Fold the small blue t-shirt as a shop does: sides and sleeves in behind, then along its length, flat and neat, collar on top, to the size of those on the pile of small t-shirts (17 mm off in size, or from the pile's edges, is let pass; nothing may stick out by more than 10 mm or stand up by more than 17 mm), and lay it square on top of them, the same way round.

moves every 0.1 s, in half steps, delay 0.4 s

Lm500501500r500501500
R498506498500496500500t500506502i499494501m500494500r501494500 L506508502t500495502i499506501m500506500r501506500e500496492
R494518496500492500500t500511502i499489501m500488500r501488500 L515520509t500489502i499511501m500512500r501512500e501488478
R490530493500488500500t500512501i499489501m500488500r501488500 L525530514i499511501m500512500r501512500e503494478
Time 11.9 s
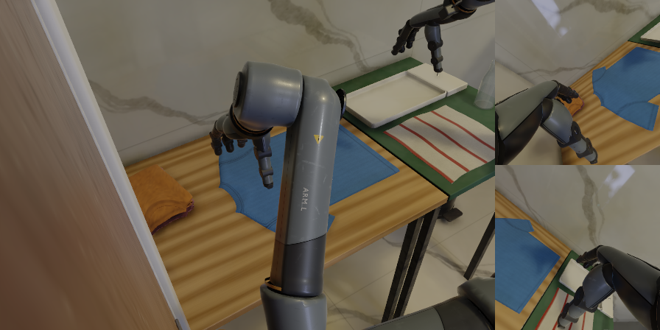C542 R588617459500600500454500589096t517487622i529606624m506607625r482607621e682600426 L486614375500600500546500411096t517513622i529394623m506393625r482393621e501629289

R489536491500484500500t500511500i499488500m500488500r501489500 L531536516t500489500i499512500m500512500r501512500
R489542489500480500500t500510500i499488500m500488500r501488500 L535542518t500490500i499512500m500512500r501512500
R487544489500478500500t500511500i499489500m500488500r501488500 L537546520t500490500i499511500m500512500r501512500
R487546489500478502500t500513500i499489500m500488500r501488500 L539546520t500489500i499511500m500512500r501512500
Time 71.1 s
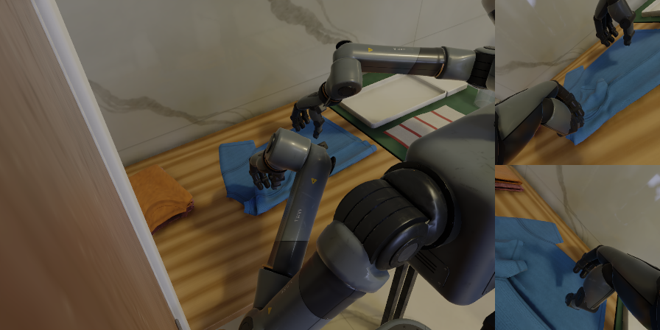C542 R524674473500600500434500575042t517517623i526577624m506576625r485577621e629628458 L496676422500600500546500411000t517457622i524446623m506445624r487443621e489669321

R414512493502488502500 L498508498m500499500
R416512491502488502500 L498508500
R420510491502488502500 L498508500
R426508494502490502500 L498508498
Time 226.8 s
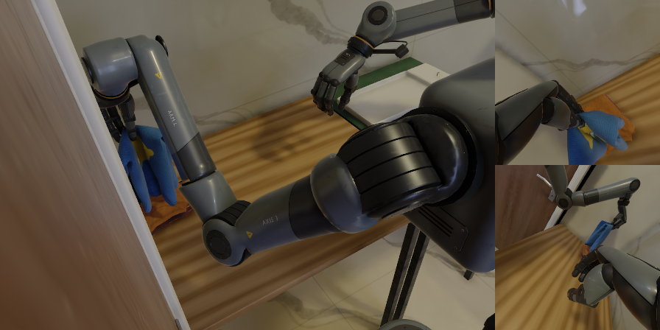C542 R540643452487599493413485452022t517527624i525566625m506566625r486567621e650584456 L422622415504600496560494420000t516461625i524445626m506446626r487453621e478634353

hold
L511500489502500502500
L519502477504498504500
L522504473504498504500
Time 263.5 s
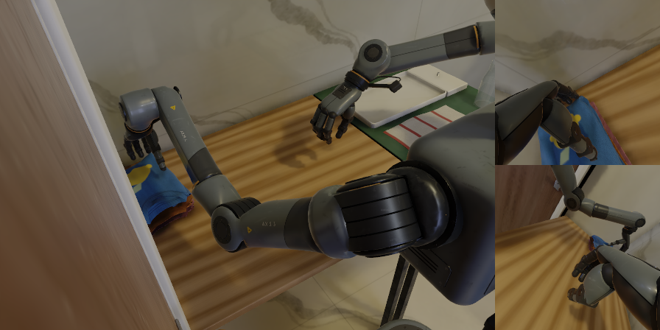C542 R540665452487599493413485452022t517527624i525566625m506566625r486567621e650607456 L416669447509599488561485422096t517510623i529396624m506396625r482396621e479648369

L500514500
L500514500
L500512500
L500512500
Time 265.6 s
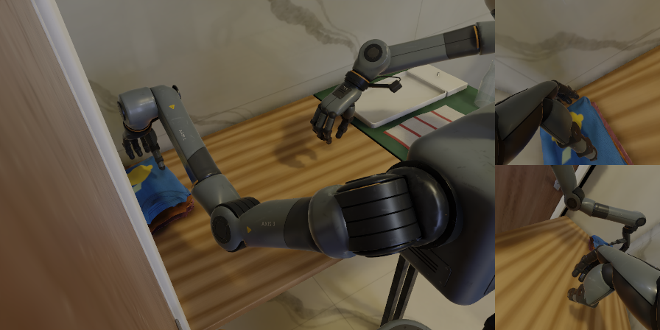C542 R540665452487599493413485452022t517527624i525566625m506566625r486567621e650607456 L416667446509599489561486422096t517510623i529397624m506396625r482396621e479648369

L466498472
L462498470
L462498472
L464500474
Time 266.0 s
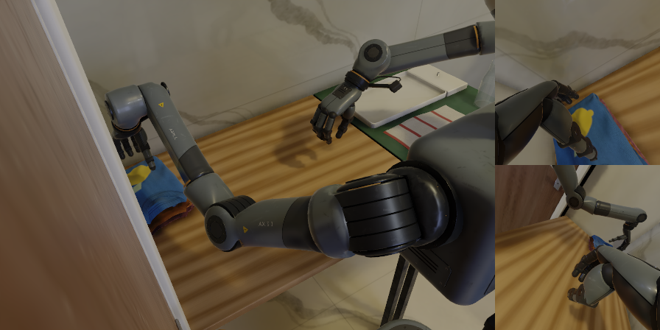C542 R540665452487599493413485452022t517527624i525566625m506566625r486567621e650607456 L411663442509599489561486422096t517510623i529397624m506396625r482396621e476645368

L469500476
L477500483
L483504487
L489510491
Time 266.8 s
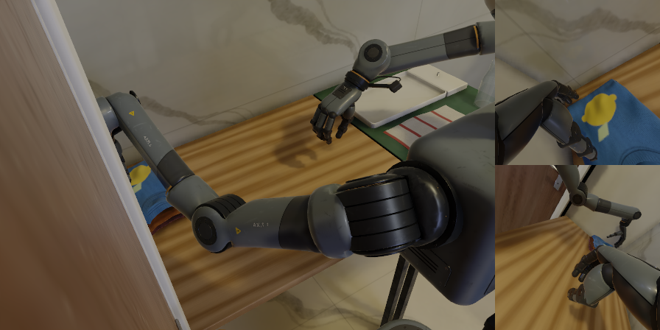C542 R540665452487599493413485452022t517527624i525566625m506566625r486567621e650607456 L398664432509599489561486422096t517510623i529397624m506396625r482396621e472641364

hold
L496502500
L490508497
L488510495
L490510495
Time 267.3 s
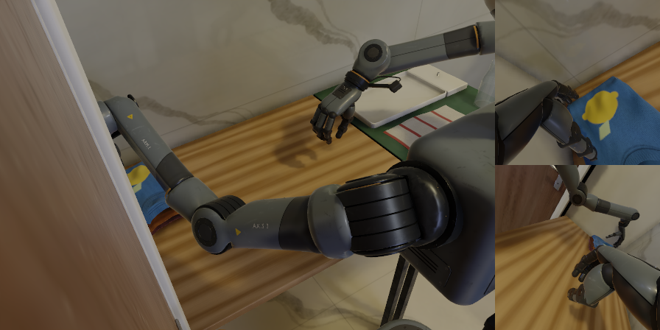C542 R540665452487599493413485452022t517527624i525566625m506566625r486567621e650607456 L397665431509599489561486422096t517510623i529397624m506396625r482396621e472641364

L492510498
L496512500
L500512500
L502512500
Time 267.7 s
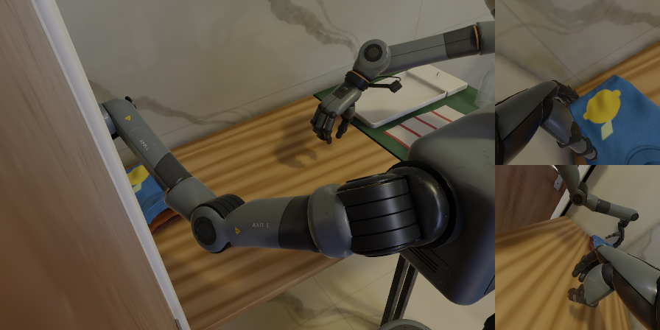C542 R540665452487599493413485452022t517527624i525566625m506566625r486567621e650607456 L395667430509599489561485422096t517510623i529397624m506396625r482396621e471640364

L500512500
L500512500
L500512500
L500514500
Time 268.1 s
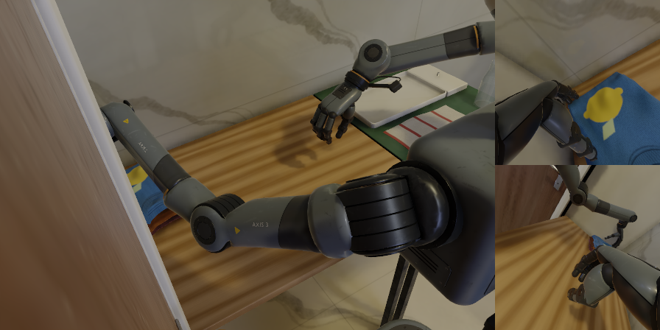C542 R540665452487599493413485452022t517527624i525566625m506566625r486567621e650607456 L394669430509599489561486422096t517510623i529397624m506396625r482396621e471640364

L500514500
L500516500
L500516500m500501500
L500514500
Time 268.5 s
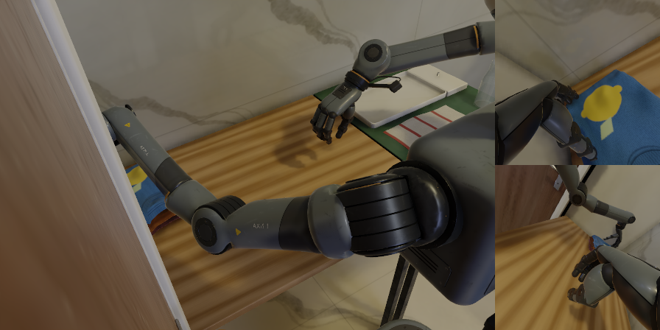C542 R540665452487599493413485452022t517527624i525566625m506566625r486567621e650607456 L394672430509599489561486422096t517510623i529397624m506396625r482396621e472641364

L502510500
L502504498
hold
hold
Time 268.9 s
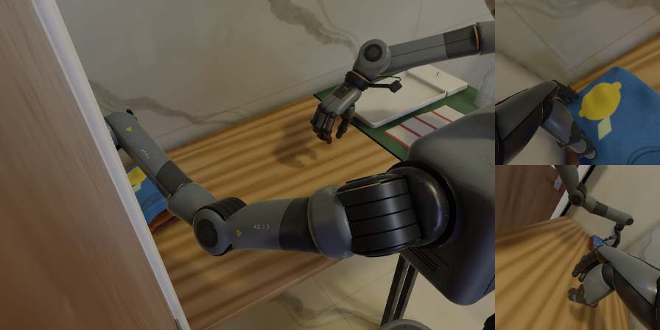C542 R540665452487599493413485452022t517527624i525566625m506566625r486567621e650607456 L394675430509599489561486422096t517510623i529397624m506395625r482396621e472642363

L500502500
L500504500
L500504500
L500506500
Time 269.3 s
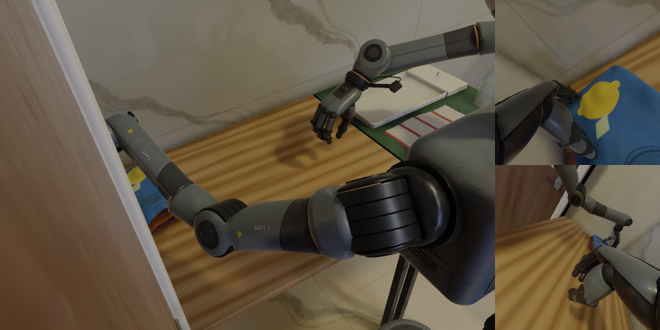C542 R540665452487599493413485452022t517527624i525566625m506566625r486567621e650607456 L394676430509599489561486422096t517510623i529396624m506395624r482396621e472643363

Li500502500m500502500
Li500503501m500502501
Li499505502
Li499506502m500502501
L500502498i499507502
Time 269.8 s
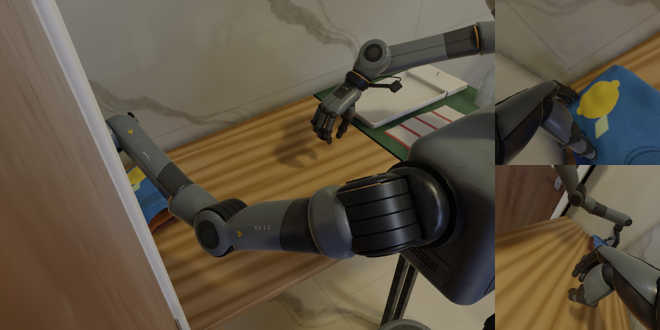C542 R540665452487599493413485452022t517527624i525566625m506566625r486567621e650607456 L394677430508599489561486422096t517510623i529397624m506396624r482396621e472643363

L500496498i499507501
L500488498i499507501
L502482498
L502478498i500503501
L500478500i501494499m500500499
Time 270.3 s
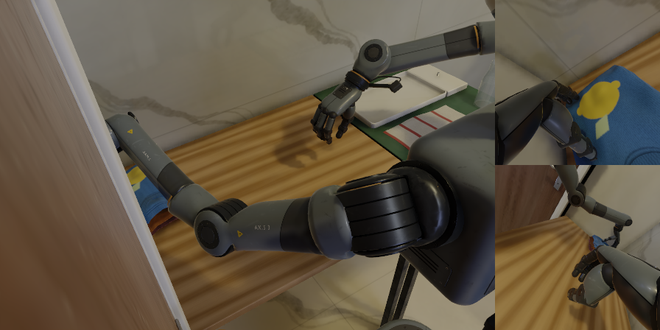C542 R540665452487599493413485452022t517527624i525566625m506566625r486567621e650607456 L394676430508599489561486422095t517510623i528400625m506396625r482396621e472643363

L500478500i501491498m500499499
L500478500500496500500
L500476500502492500500i500495499m500499500
L504476500502488502500
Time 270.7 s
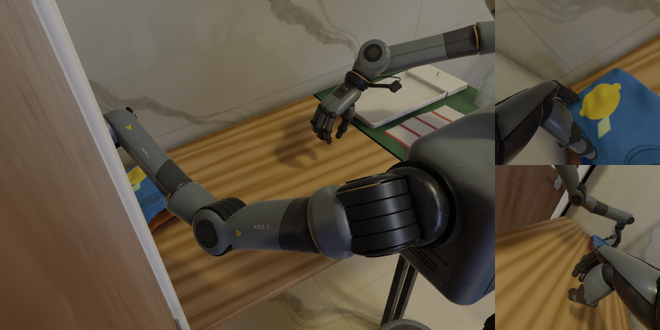C542 R540665452487599493413485452022t517527624i525566625m506566625r486567621e650607456 L394673430509599489561486422092t517510623i528406626m506397625r482396621e472642363

L508476500502484502500
L512476503502482502500
L514476503502482502500
L514478503502482502500
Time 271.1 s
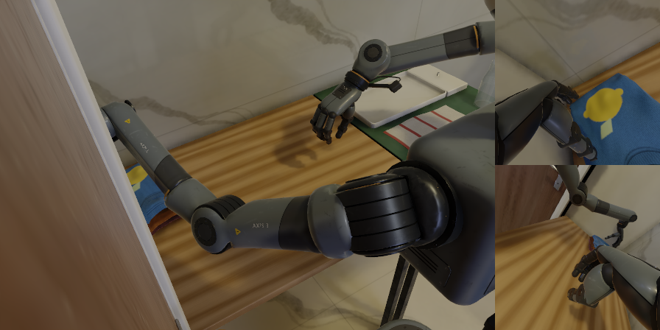C542 R540665452487599493413485452022t517527624i525566625m506566625r486567621e650607456 L394668430509599490564486424096t517510623i529396624m506396624r482396621e471641364

L514480503502482502500
L514482503502482502500
L514484503502478502500
L516486503502474502500
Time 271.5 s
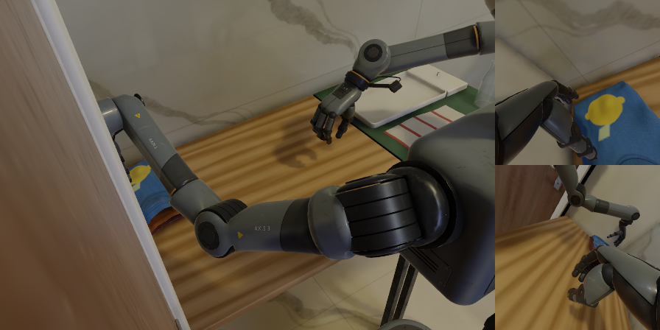C542 R540665452487599493413485452022t517527624i525566625m506566625r486567621e650607456 L397662431508599493574489434096t517510623i529396624m506396624r482396621e473643363

L516488503502474504500
L516488501502474504500
L516488501502472504500
L516488501500472504500
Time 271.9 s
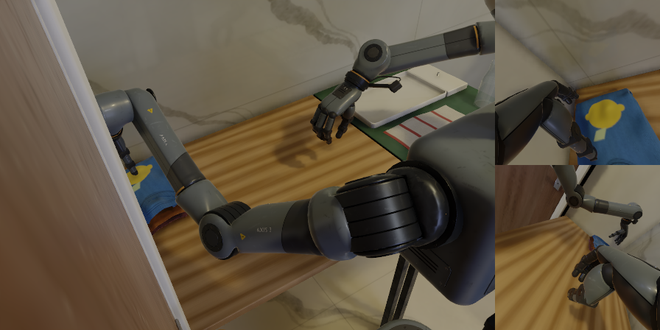C542 R540665452487599493413485452022t517527624i525566625m506566625r486567621e650607456 L400659432507600496584492446096t517510623i529396624m506396624r482396621e474645364

L518490503500474504500
L520490503502474504500
L520492501502472504500
L520494501502472504500
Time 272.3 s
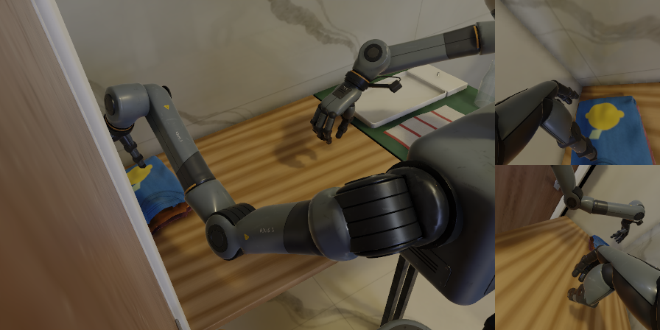C542 R540665452487599493413485452022t517527624i525566625m506566625r486567621e650607456 L403656432504600498594495465096t517510623i529396624m506396624r482396621e477648365

L518494503502474504500
L510496503500484502500
hold
hold
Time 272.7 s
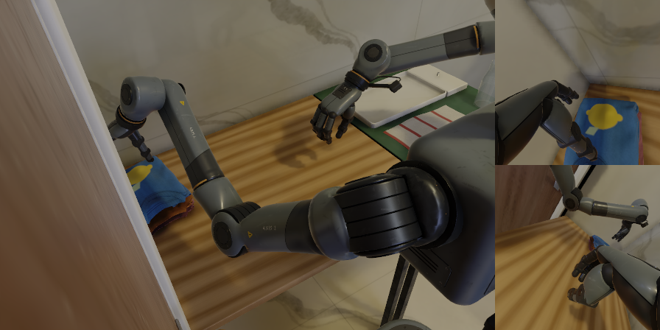C542 R540665452487599493413485452022t517527624i525566625m506566625r486567621e650607456 L407654433501600500599499486096t517510623i529396624m506396624r482396621e479650367

hold
L514506495500494500500t500494501i500503501m500503500r500503500
L530512494500488502500t500488501i499508500m500509500r501509500
L534514494500484504500t499486500i499512500m500512500r501512500
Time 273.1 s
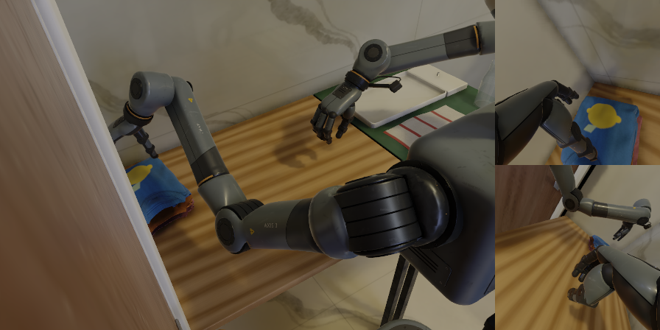C542 R540665452487599493413485452022t517527624i525566625m506566625r486567621e650607456 L409653433500600501600500496096t517510623i529396624m506396624r482396621e481650369

L532512494500484504500t499489500i499510499m500512500r501512500
L530514494498484502500t500489500i499510500m500512501r501512500
L528514494498484502500t500487500i499512500m500512500r501512500
L528514494500486502500t500485500i499512500m500512500r501512500
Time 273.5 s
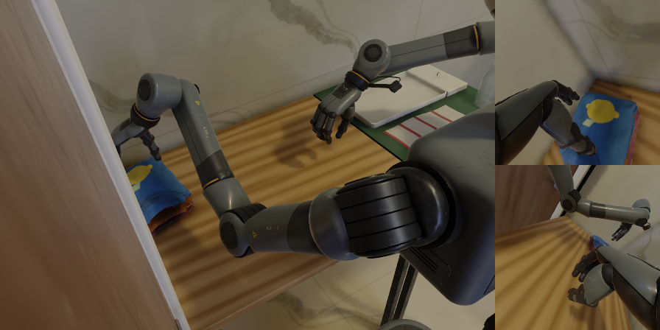C542 R540665452487599493413485452022t517527624i525566625m506566625r486567621e650607456 L413655432498600501600502502083t517502624i528403625m506402624r483402621e482652368

L526512494500486502500t500489500i499511500m500512500r501512500
L524512495498484502500t500492500i499511500m500511500r501511500
L522514495498484502500t500499500i500503500m500501500r501506500
L522514495500484502500t500501500i500501500m500502500r500501500
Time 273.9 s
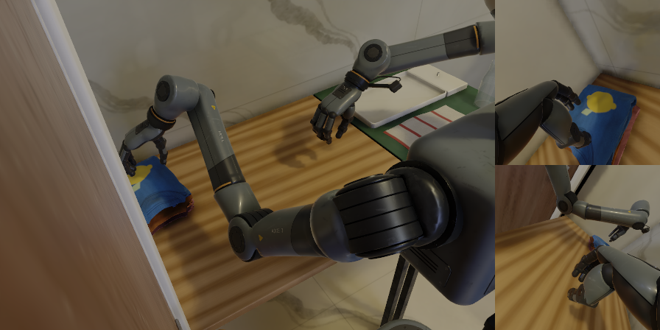C542 R540665452487599493413485452022t517527624i525566625m506566625r486567621e650607456 L420658431496600500599504514053t517487624i527417625m506417625r484417621e486656368

L520514495500484504500t500501500i500501500r500502500
L518514493500486502500t500495499i500505499m500504499
L516514495500488502500t500498500i500502500m500502500
L516514495498492502500t500497500i500502500m500501500
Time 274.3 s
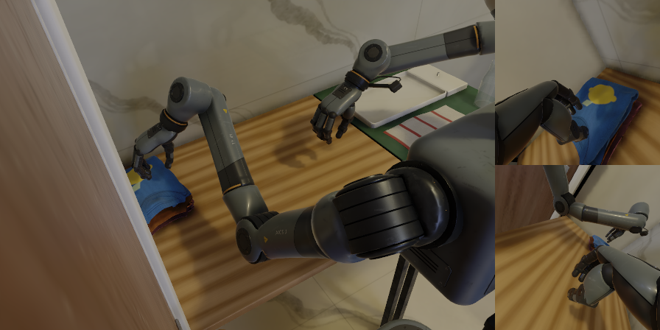C542 R540665452487599493413485452022t517527624i525566625m506566625r486567621e650607456 L425661430494600499596506526035t517478624i526427625m506426625r485429621e489659368

L516514493498494500500t501492499i500504500m500503500
L514514493500494500500t500498500i500501500m500501500
L514514495500494500500t500501500
L514514495500494500500e518512503
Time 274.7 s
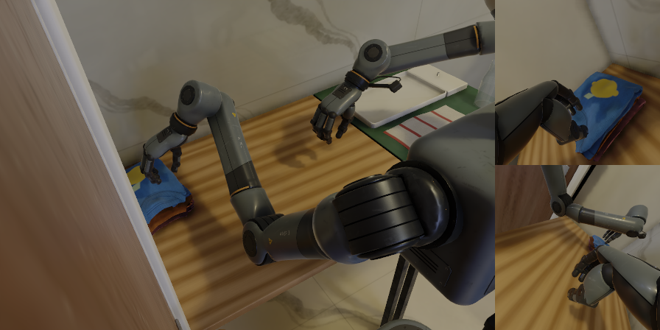C542 R540665452487599493413485452022t517527624i525566625m506566625r486567621e650607456 L429664429492600498593508536031t517476623i526429624m506429624r485430621e492661368

L512514495e522514505
L508514496498496502500e520510505
L506514498498494502500e518506505
L504514498
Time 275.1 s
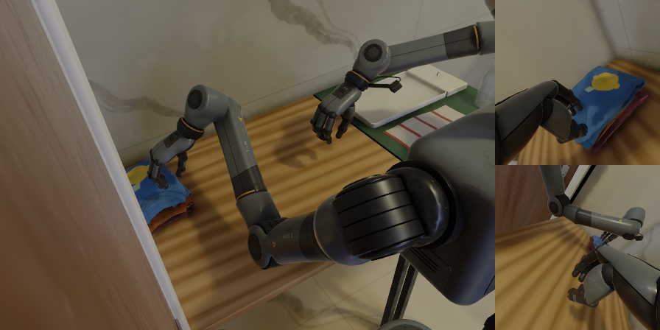C542 R540665452487599493413485452022t517527624i525566625m506566625r486567621e650607456 L432667427492600497591509540027t517474623i526431625m506431625r485430621e495663368

L500512498500498500500
L500512500
L500512500
L500512500
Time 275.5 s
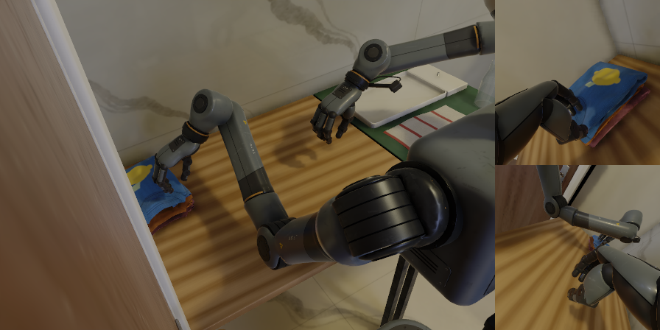C542 R540665452487599493413485452022t517527624i525566625m506566625r486567621e650607456 L434671427491600496590510543028t517475623i526431625m506430625r485430621e499665369

L500510500
L500510500
L500512500
L500512500
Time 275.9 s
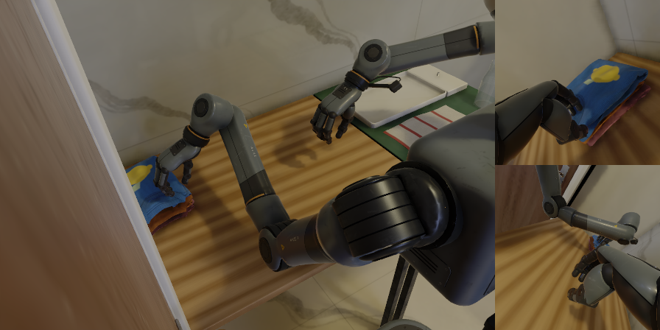C542 R540665452487599493413485452022t517527624i525566625m506566625r486567621e650607456 L434673426491600496590510543028t517475623i526431625m506430625r485430621e500666368

L500510500
L500508500
L500508500
L500506500
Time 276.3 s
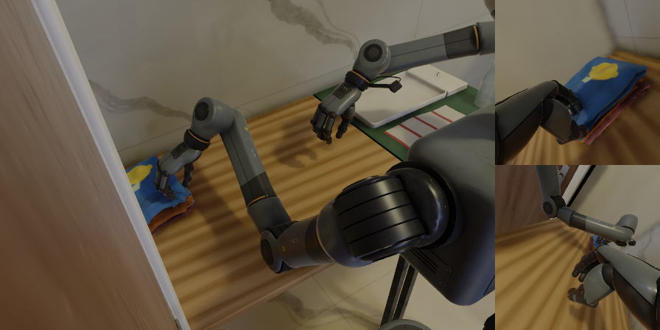C542 R540665452487599493413485452022t517527624i525566625m506566625r486567621e650607456 L434676426491600496590510543028t517475623i526431625m506430625r485430621e501667368

hold
hold
hold
Lt500496500i500505500m500505500r500505500
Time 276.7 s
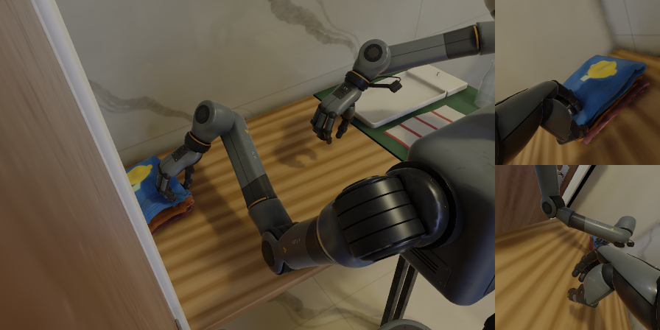C542 R540665452487599493413485452022t517527624i525566625m506566625r486567621e650607456 L434678427491600496590510543028t517475623i526431625m506430625r485430621e501668367

hold
Lt500496500m500505500r500505500
Lt500496500i500505500m500505500r500505500
Li500505500m500505500r500505500
Lt500496500i500505500m500505500r500505500
Lt500496500i499506500m500506500r500505500
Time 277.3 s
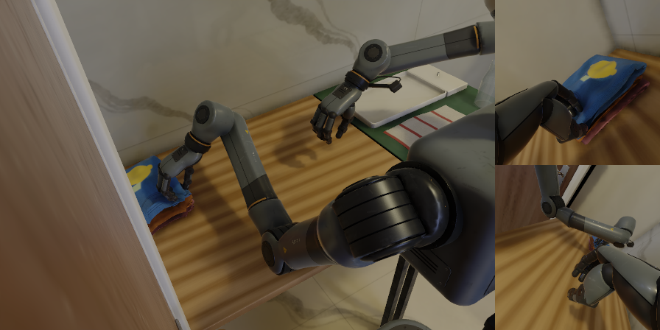C542 R540665452487599493413485452022t517527624i525566625m506566625r486567621e650607456 L434678427491600496590510543022t517472623i525434625m506434625r486435621e501668367

Lt500496500i499506500m500506500r500505500
Lt500496500i499507499m500506499r500505500
Lt500496500i499507499m500506499r500505500
Lt500495500i499507500m500506500r500505500
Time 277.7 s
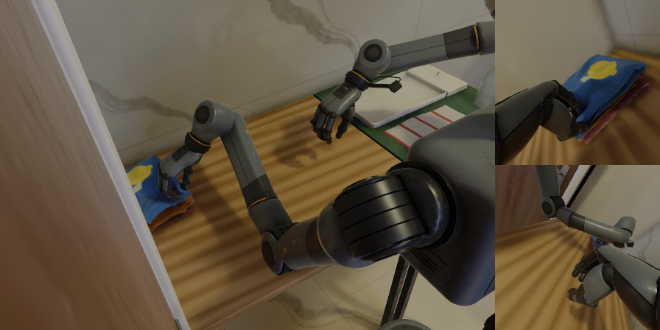C542 R540665452487599493413485452022t517527624i525566625m506566625r486567621e650607456 L434678427491600496590510543013t517468623i525439625m506439625r486440621e501668367

Lt500495500m500505500r500505500
Lt500494500i499507499m500506500r500505500
Lm500506499
Lt500492498i499506498m500504498
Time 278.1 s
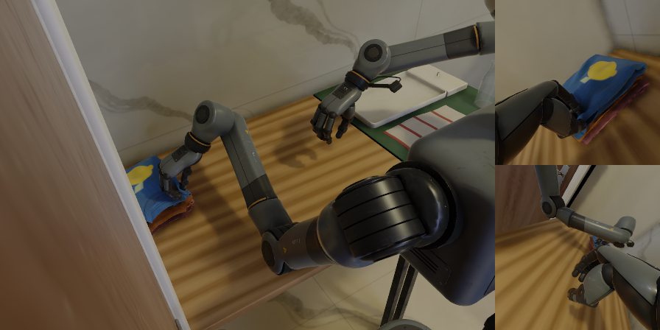C542 R540665452487599493413485452022t517527624i525566625m506566625r486567621e650607456 L434678427491600496590510543003t517465624i524445625m506446625r487446621e501668367

Lt501486496i499509497m500506497
Lt501485496m500506497
L502502500
hold
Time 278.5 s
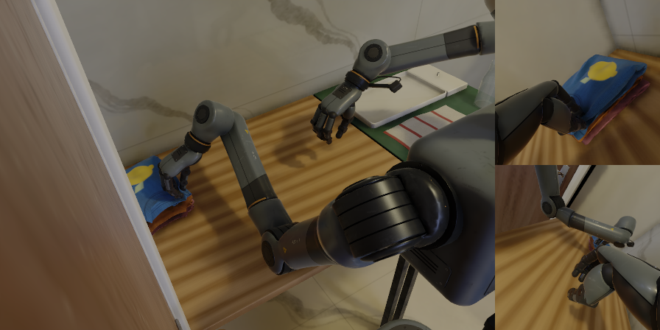C542 R540665452487599493413485452022t517527624i525566625m506566625r486567621e650607456 L434678427491600496590510543000t517465625i524449625m506448626r487452621e501668367

L502504500
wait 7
L502504500
hold
hold
hold
hold
L502502500
L502500500
L502498500
L500496500
L500494500
L500494500
L502496500
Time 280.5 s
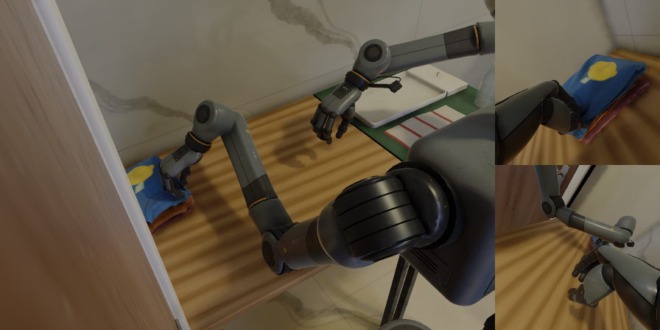C542 R540665452487599493413485452022t517527624i525566625m506566625r486567621e650607456 L434678427491600496590510543000t517464625i524448625m506448626r487452621e501668367

L502496498
L504498498
L504498500
L504498500
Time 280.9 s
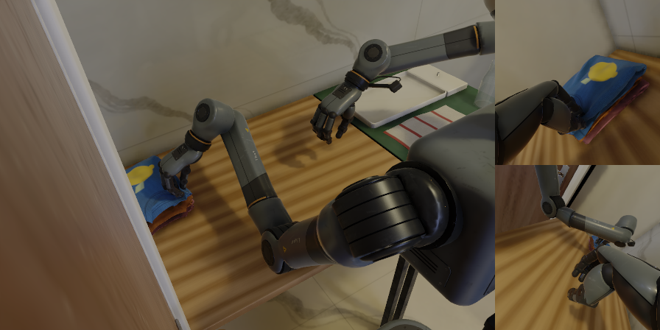C542 R540665452487599493413485452022t517527624i525566625m506566625r486567621e650607456 L435677427491600496590510543000t517464625i524448625m506448626r487452621e501667367

hold
hold
hold
hold
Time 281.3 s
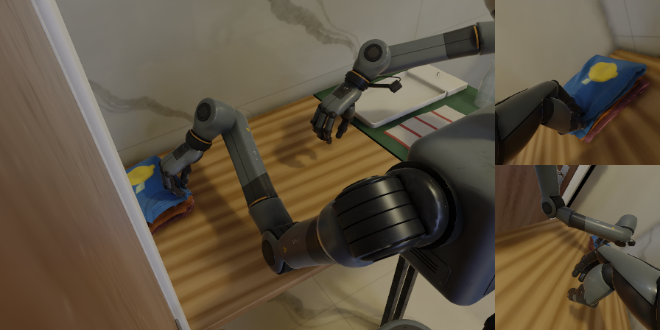C542 R540665452487599493413485452022t517527624i525566625m506566625r486567621e650607456 L435676426491600496590510543000t517464625i524448625m506448626r487452621e501667367

Lt498501499
hold
Lt498501499
Lt498501499
Lt499501499
Lt499501499
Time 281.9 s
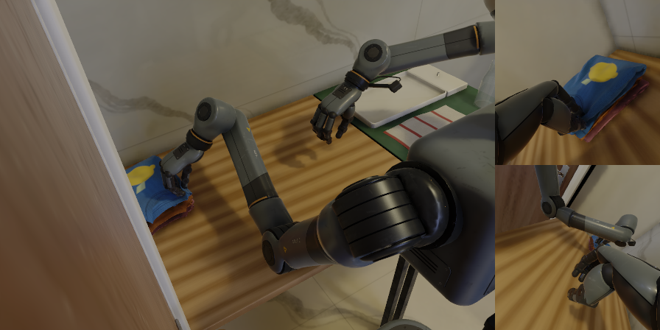C542 R540665452487599493413485452022t517527624i525566625m506566625r486567621e650607456 L435676426491600496590510543001t516467625i524450625m506450626r487452621e501668367

Lt499502499
Lt499503499
Lt499504500
Lt498505500
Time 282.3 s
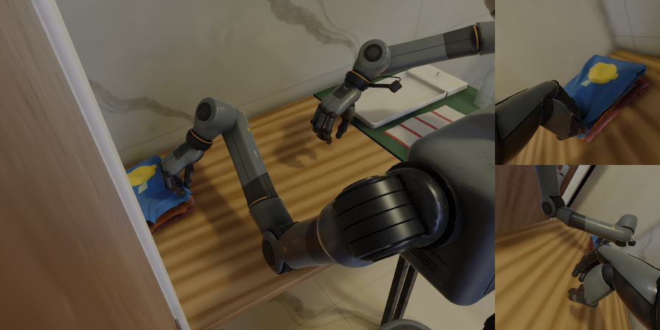C542 R540665452487599493413485452022t517527624i525566625m506566625r486567621e650607456 L435676426491600496590510543002t514472625i523455623m506453624r487452621e501667367

Lt498506500
Lt499505500
Lt499504500
hold
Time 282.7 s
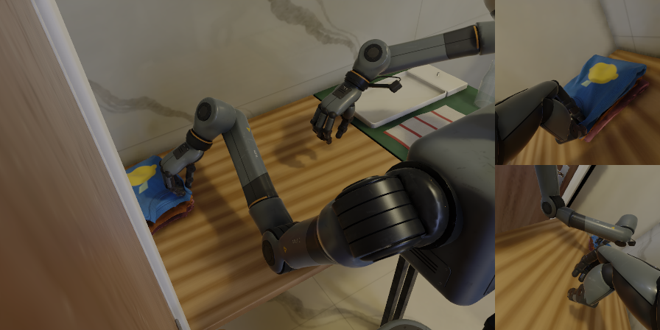C542 R540665452487599493413485452022t517527624i525566625m506566625r486567621e650607456 L435676426491600496590510543005t514476624i523456622m506454624r487452621e501667367

hold
L500494500t500501500
L502490498
L500488498
L500486498
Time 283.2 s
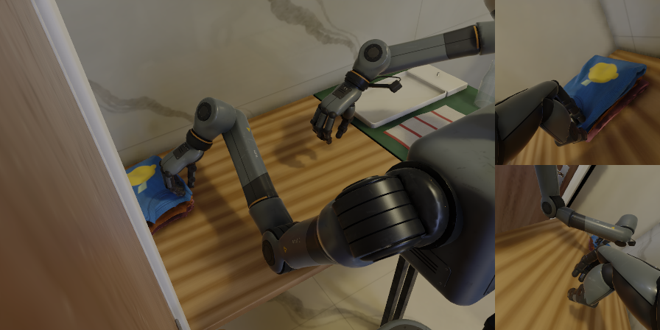C542 R540665452487599493413485452022t517527624i525566625m506566625r486567621e650607456 L436676426491600496590510543010t512482624i523457622m506454624r487452621e501668367

L500486500
L498486500
L498486498500502500500
L498486498500504500500
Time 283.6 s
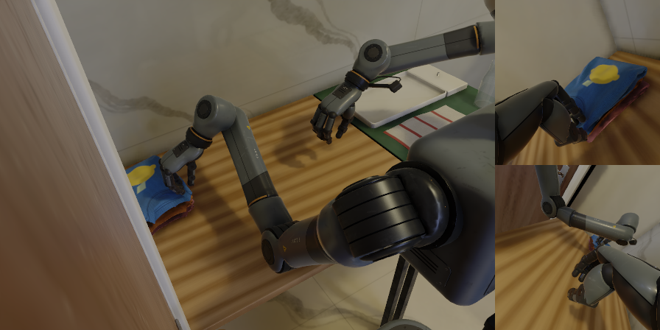C542 R540665452487599493413485452022t517527624i525566625m506566625r486567621e650607456 L436674426491600496590510543011t512483624i523457622m506454624r487452621e501667368

L494484498500512498500
L490482495500522498500
L484482493500528498500e503508490
L479480491502528498500e502506492
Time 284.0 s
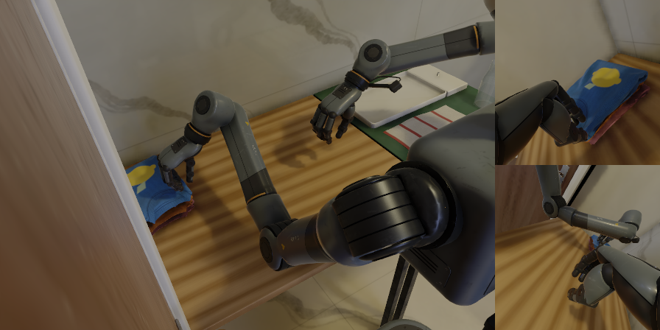C542 R540665452487599493413485452022t517527624i525566625m506566625r486567621e650607456 L435671426491600496590510542011t512483624i523457622m506454624r487452621e500666368

L475480488502528498500
L473480486500528498500
L473482488500526498500
L473484488500526498500
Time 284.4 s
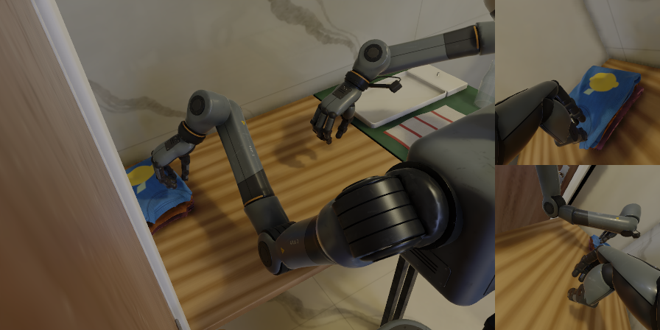C542 R540665452487599493413485452022t517527624i525566625m506566625r486567621e650607456 L433667425492600498596508526011t512483624i523457622m506454624r487452621e499667367

L473486488500528498500
L475486490500528498500
L477488491500528498500
L477490491500528500500
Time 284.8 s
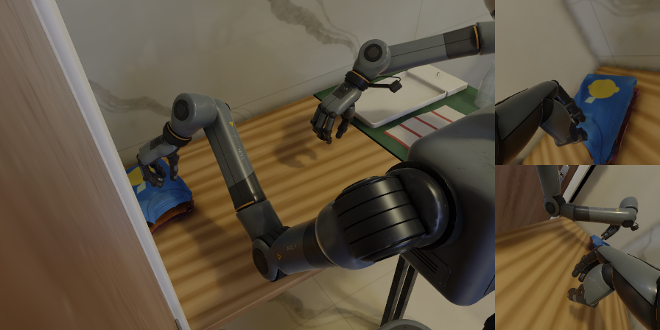C542 R540665452487599493413485452022t517527624i525566625m506566625r486567621e650607456 L427663423494600500600506506011t512483624i523457622m506454624r487452621e496667364

L477490491500528500500
L477488491500530498500
L477490491500530498500
L476490493500530500500e473490476
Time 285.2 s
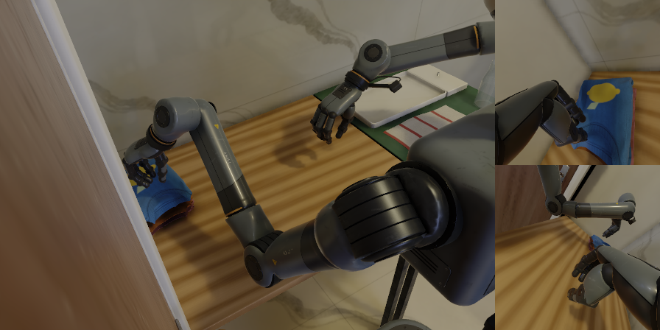C542 R540665452487599493413485452022t517527624i525566625m506566625r486567621e650607456 L421660421496600500599504484011t512483624i523457622m506454624r487452621e493666360

L477492491500528500500e471488474
L477492491500528498500
L475492490500528498500
L474492492500528500500
